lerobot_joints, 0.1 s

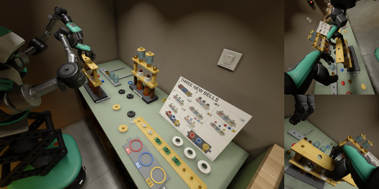R joints 117 14 -73 96 64 -102 76, 526 56 1048, 5 0 -100, 100 -1 5, 43, tips 15 17 124, 24 75 126, 6 75 125, -10 42 56, -22 41 51. L joints 106 52 -46 85 107 -102 -25, 522 238 1120, 2 -1 -100, -39 92 -2, 43, tips 15 -18 125, 24 -76 125, 7 -76 126, -10 -40 66, -22 -39 59. Torso joints 150. Base. Camera 298 -860 1443, 49 61 -62, 80 -60 4
{"right_j1.pos": 117.5, "right_j2.pos": 14.2, "right_j3.pos": -73.4, "right_j4.pos": 96.2, "right_j5.pos": 64.5, "right_j6.pos": -101.5, "right_j7.pos": 76.3, "right_grip.pos": 45, "right_thumb_x.pos": 15.1, "right_thumb_y.pos": 17.0, "right_thumb_z.pos": 124.3, "right_index_x.pos": 23.5, "right_index_y.pos": 75.0, "right_index_z.pos": 125.5, "right_middle_x.pos": 6.4, "right_middle_y.pos": 75.2, "right_middle_z.pos": 125.0, "right_ring_x.pos": -10.4, "right_ring_y.pos": 42.0, "right_ring_z.pos": 56.2, "right_little_x.pos": -21.9, "right_little_y.pos": 41.2, "right_little_z.pos": 51.0, "left_j1.pos": 105.9, "left_j2.pos": 51.9, "left_j3.pos": -45.7, "left_j4.pos": 84.6, "left_j5.pos": 106.9, "left_j6.pos": -101.9, "left_j7.pos": -25.3, "left_grip.pos": 45, "left_thumb_x.pos": 15.2, "left_thumb_y.pos": -17.9, "left_thumb_z.pos": 124.6, "left_index_x.pos": 24.1, "left_index_y.pos": -75.8, "left_index_z.pos": 125.3, "left_middle_x.pos": 6.6, "left_middle_y.pos": -76.2, "left_middle_z.pos": 125.6, "left_ring_x.pos": -10.1, "left_ring_y.pos": -40.2, "left_ring_z.pos": 65.7, "left_little_x.pos": -21.7, "left_little_y.pos": -39.3, "left_little_z.pos": 59.2, "t1.pos": 150.1, "forward.pos": 0.0, "left.pos": 0.0, "turn_left.pos": 0.0}

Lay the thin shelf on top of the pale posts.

{"right_j1.pos": 117.0, "right_j2.pos": 14.4, "right_j3.pos": -73.7, "right_j4.pos": 96.6, "right_j5.pos": 64.1, "right_j6.pos": -101.3, "right_j7.pos": 76.5, "right_grip.pos": 29, "right_thumb_x.pos": 16.2, "right_thumb_y.pos": 34.7, "right_thumb_z.pos": 121.3, "right_index_x.pos": 22.6, "right_index_y.pos": 66.4, "right_index_z.pos": 124.3, "right_middle_x.pos": 6.2, "right_middle_y.pos": 66.7, "right_middle_z.pos": 122.9, "right_ring_x.pos": -10.7, "right_ring_y.pos": 42.2, "right_ring_z.pos": 56.1, "right_little_x.pos": -21.1, "right_little_y.pos": 40.4, "right_little_z.pos": 51.4, "left_j1.pos": 105.9, "left_j2.pos": 51.9, "left_j3.pos": -45.7, "left_j4.pos": 84.7, "left_j5.pos": 106.9, "left_j6.pos": -101.9, "left_j7.pos": -25.3, "left_grip.pos": 45, "left_thumb_x.pos": 15.4, "left_thumb_y.pos": -17.6, "left_thumb_z.pos": 124.6, "left_index_x.pos": 24.0, "left_index_y.pos": -75.9, "left_index_z.pos": 125.3, "left_middle_x.pos": 6.6, "left_middle_y.pos": -76.3, "left_middle_z.pos": 125.5, "left_ring_x.pos": -10.1, "left_ring_y.pos": -40.2, "left_ring_z.pos": 65.7, "left_little_x.pos": -21.3, "left_little_y.pos": -39.6, "left_little_z.pos": 58.8, "t1.pos": 150.1, "forward.pos": 0.0, "left.pos": 0.1, "turn_left.pos": 0.0}
